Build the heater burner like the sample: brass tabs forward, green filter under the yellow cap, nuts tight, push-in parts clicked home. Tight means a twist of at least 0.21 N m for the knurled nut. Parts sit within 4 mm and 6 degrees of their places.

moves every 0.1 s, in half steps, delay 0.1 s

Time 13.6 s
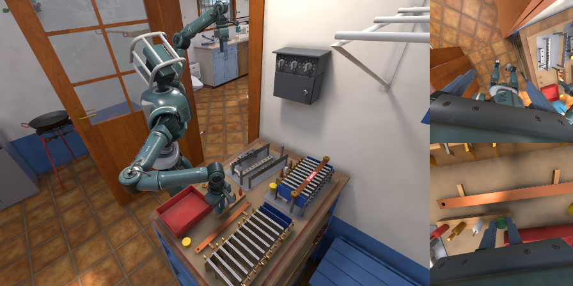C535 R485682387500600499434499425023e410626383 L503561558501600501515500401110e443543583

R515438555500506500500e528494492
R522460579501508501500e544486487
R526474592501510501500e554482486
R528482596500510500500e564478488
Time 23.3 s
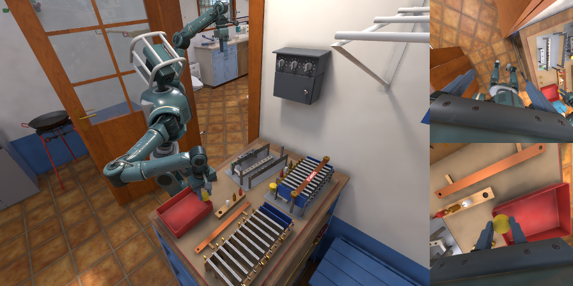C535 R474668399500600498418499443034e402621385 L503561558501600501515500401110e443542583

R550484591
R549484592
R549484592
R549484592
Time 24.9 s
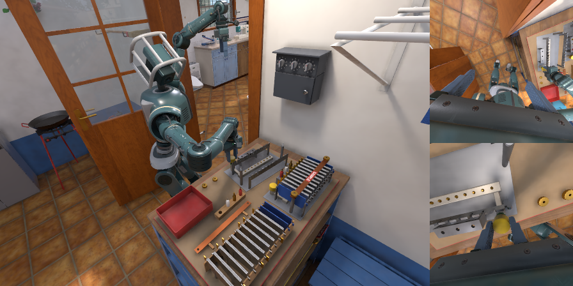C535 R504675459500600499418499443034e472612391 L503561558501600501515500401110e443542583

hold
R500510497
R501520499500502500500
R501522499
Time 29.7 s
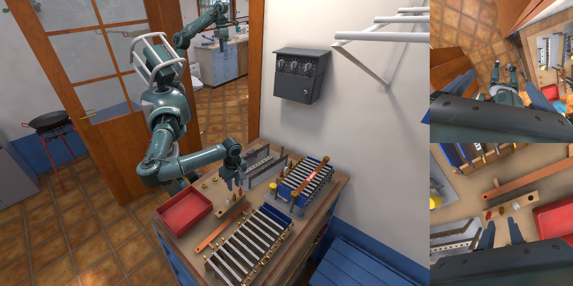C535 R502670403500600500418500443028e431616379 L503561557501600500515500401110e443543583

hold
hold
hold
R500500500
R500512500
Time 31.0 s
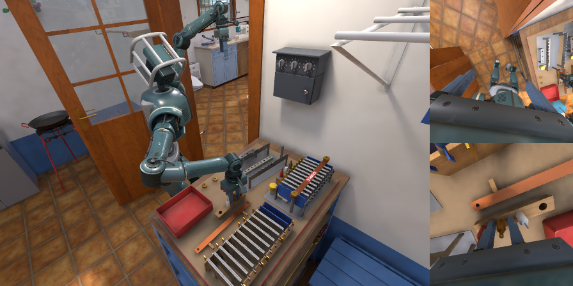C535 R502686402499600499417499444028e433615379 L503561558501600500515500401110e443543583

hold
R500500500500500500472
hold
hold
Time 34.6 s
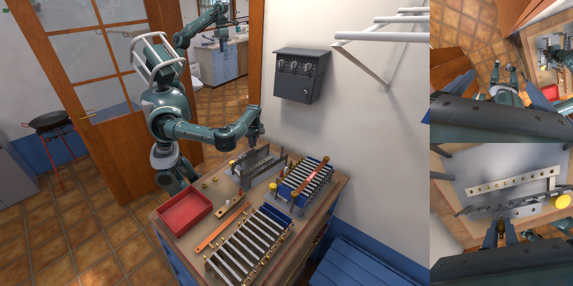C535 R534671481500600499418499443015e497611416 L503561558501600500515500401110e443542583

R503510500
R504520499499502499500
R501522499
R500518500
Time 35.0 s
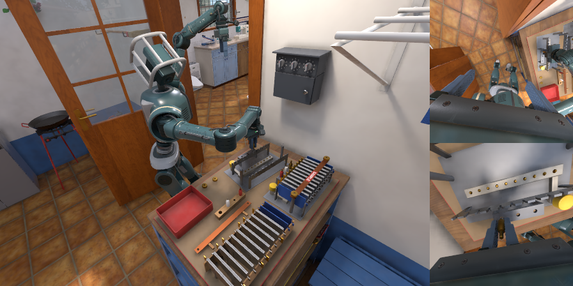C535 R535674481500600499417500444015e497612416 L503561558501600500515500401110e443542583

hold
R500502500
hold
hold
R500514500
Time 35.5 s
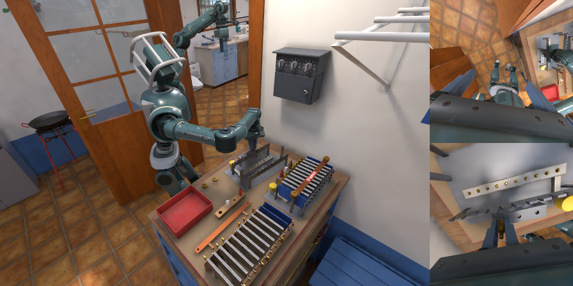C535 R535675481500600499417500444015e497613416 L503561558501600500515500401110e443542583

R500526500
R500530500
R501530499
R501522499e501502501
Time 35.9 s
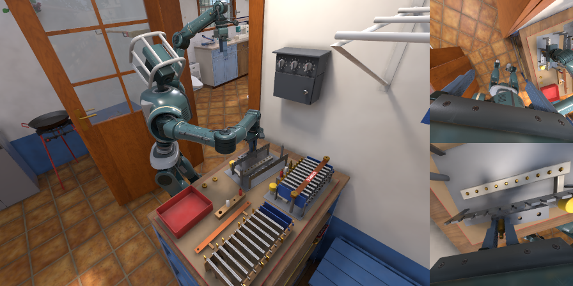C535 R535678481501600500417500444015e497614416 L503561557501600501515500401110e443542583

R500512500
R500504500
R500496500
hold
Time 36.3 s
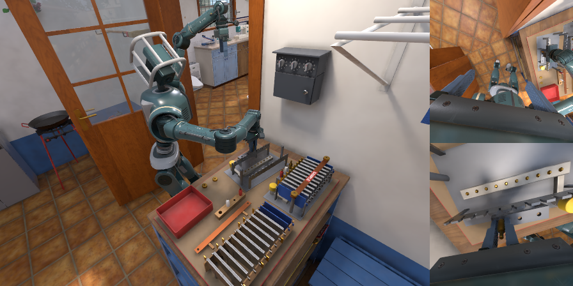C535 R535678480500600499417500444015e497613416 L503561558501600500515500401110e443542583

R501494501
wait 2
R499498501
R499500501499500501510
R499500501499500501509
hold
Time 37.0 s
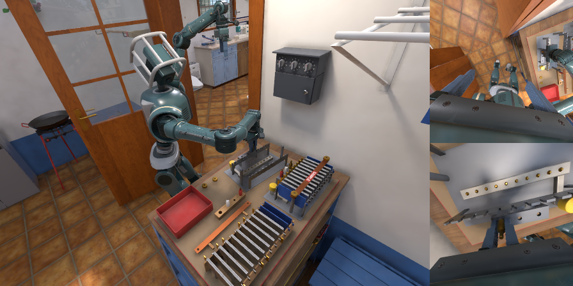C535 R534678481500600499417499444021e497613417 L503561557500600501515500401110e443542583

hold
hold
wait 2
R499476501
R497450500
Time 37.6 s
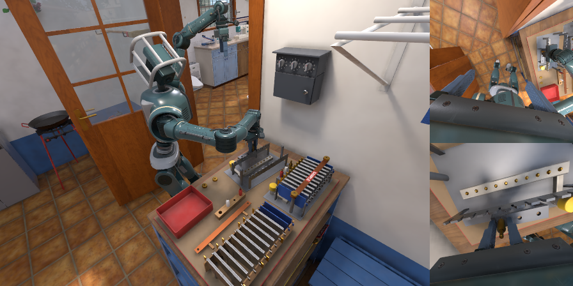C535 R534677481500600498417499444024e497612417 L503561558501600501515500401110e443542583

R497422497
R494408489500500500504
R482416465
R468440436
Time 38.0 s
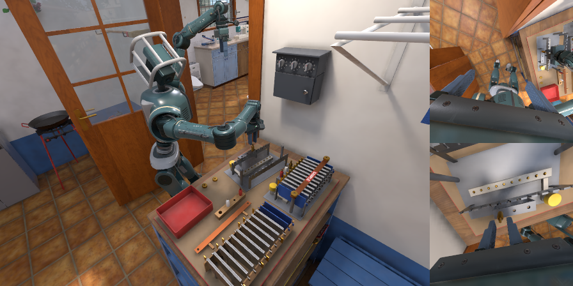C535 R533660479500600499417500444028e494606413 L503561558501600500515500401110e443542583

R458472415
R454500405501500501500e425506422
R451512402e417512425
R452514404e414516433
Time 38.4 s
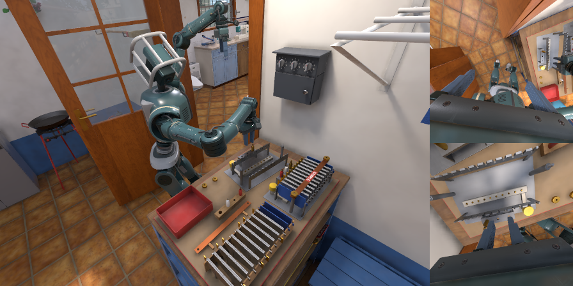C535 R526655462500600499417500444028e484606401 L503561558500600500515500401110e443542583

R451514402e410520440
R451514402500498500500e404520449
R452514404
R452514404
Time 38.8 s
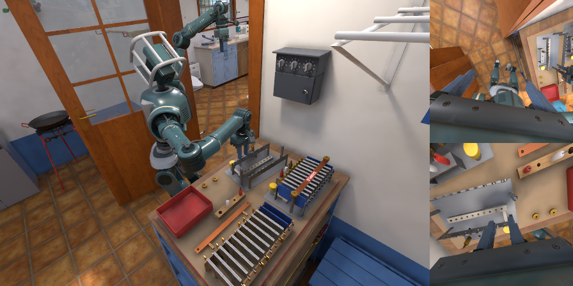C535 R514658438500600500418500443028e458611384 L503561558501600500515500401110e443542583

R452512401
R454514402
R452516404501500501500
R452520406
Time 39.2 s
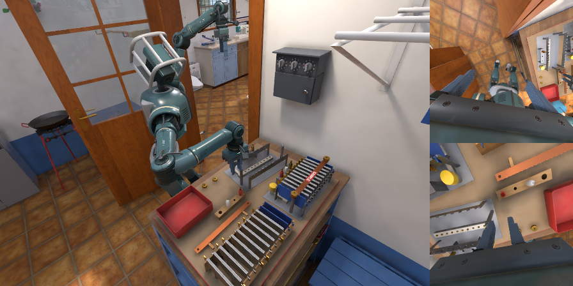C535 R504661416500600500418500443028e436615379 L503561558500600500515500401110e443542583

R458526412e421520502
R462534422
R475538449
R487536473
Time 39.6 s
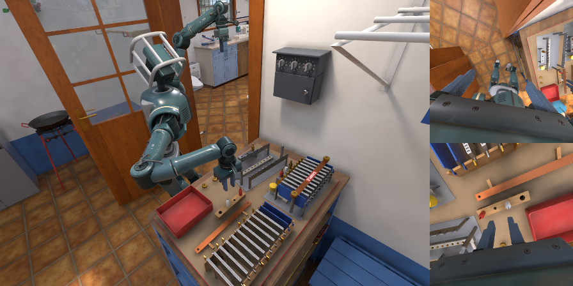C535 R496666399500600500418500443028e424617380 L503561558500600500515500401110e443542583

R496520490
hold
R500500500
hold
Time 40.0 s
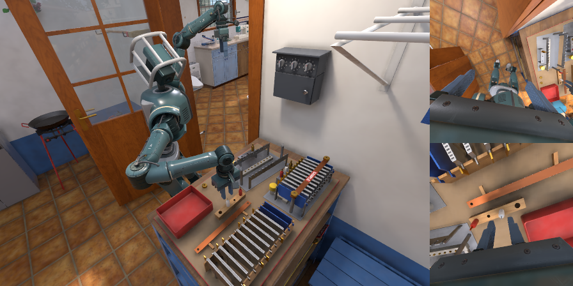C535 R494671396500600500418500443028e421617380 L503561558501600500515500401110e443542583

R500504500
R501524499
R501546496497502500500
R501558496
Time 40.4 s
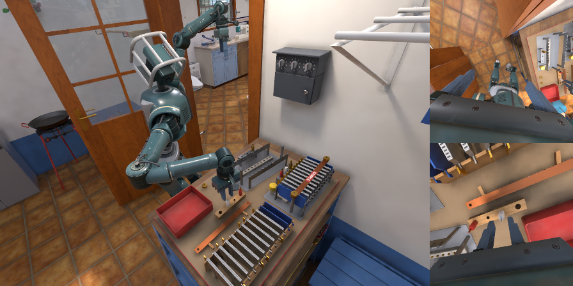C535 R495676395499600499417499444028e421617380 L503561558501600500515500401110e443542583

R500560500
R500544500
R500526500
R500512500
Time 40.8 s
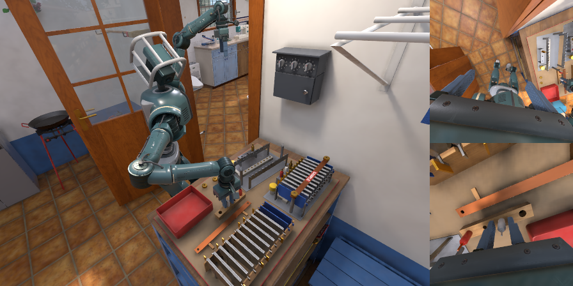C535 R494686395499600499417499444028e423616380 L503561558501600500515500401110e443542583

hold
hold
R500498500500500500472
hold
R500500500
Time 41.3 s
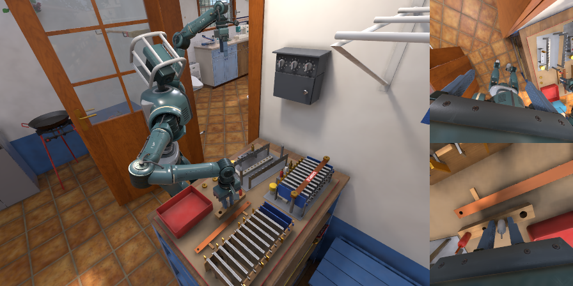C535 R494686395499600499417499444018e423616380 L503561558501600500515500401110e443542583

hold
hold
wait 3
R500480500e493510501
R500454500
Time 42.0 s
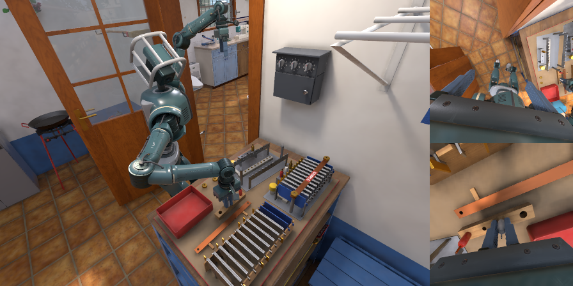C535 R494686395499600499417499444015e422617380 L503561558501600500515500401110e443542583

R499430501
R499414501
R503404506
R507402516
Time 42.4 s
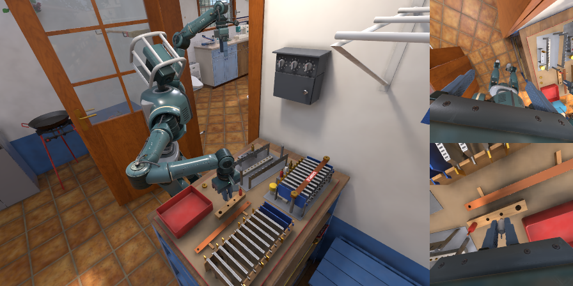C535 R495669395500600499417499444015e422617380 L503561558501600501515500401110e443542583

R514414537
R524432558
R534460579
R539486591
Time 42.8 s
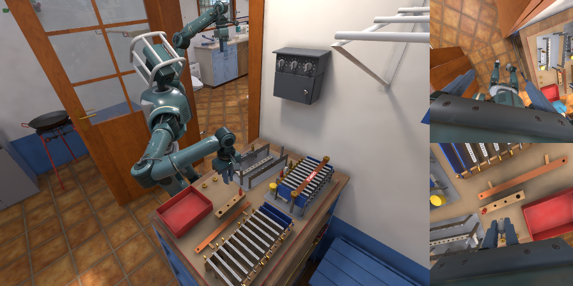C535 R498653403500600499417499444015e428615379 L503561558501600501515500401110e443542583

R539504594
R539514591
R539520594
R538520592
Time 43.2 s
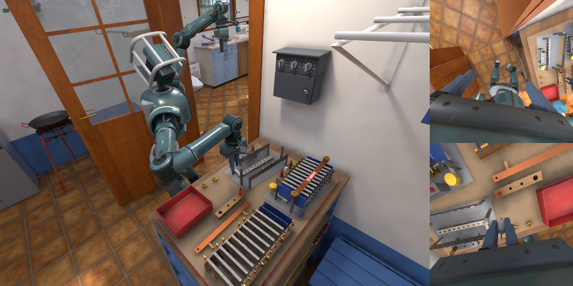C535 R507653426499600499417499444015e451612382 L503561558501600501515500401110e443542583

R539518591e586486530
R541518592e588482537
R541518592e587488543
R539518591500498500500e586494550
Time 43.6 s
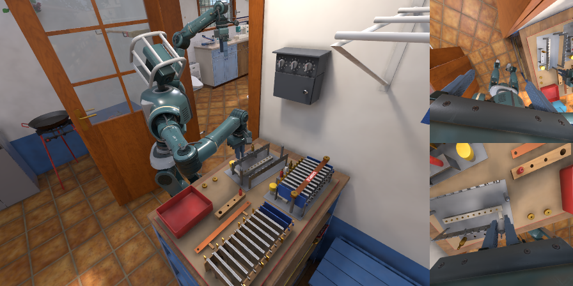C535 R515658446499600499417499444015e470609390 L503561558501600501515500401110e443543583

R538522592e582498554
R538526589e576500560
R534532582
R529538569
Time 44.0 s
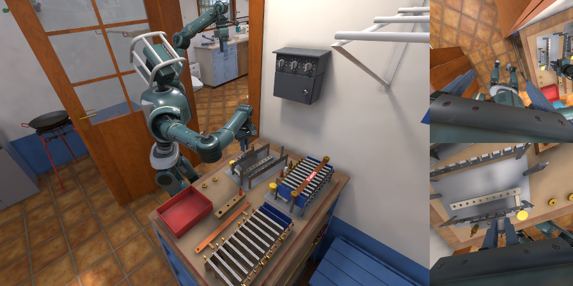C535 R523663466499600499418498443015e487609404 L503561558501600501515500401110e443542583

R520538545
R510532521
R503518506
hold
